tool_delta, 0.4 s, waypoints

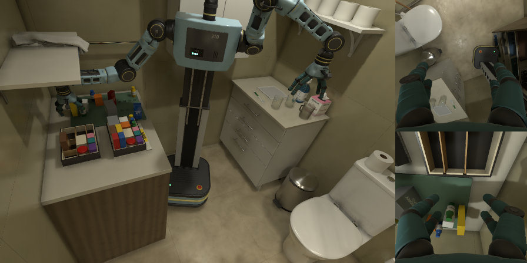R -597 724 944, -9 97 23, -88 3 -47, 77, tips 18 -46 131, 19 47 131, -19 47 131, -19 -47 131. L 547 401 837, 0 100 0, -100 0 0, 112, tips 19 66 131, 19 -66 131, -19 -66 131, -19 66 131. Base. Camera 863, 8 64 77, 99 -13 0

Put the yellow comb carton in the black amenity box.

R434504507478488433499t500500500i500500500m500500500r500500500 L500500500500500500500
